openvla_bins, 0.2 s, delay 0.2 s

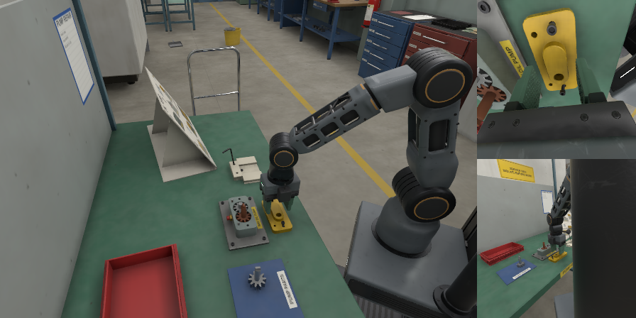R 110 131 813, 0 81 59, 98 -13 18, 50. Base. Camera 633, -1 -81 -59

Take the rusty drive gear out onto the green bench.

114 122 117 127 77 89 81 128 128 128
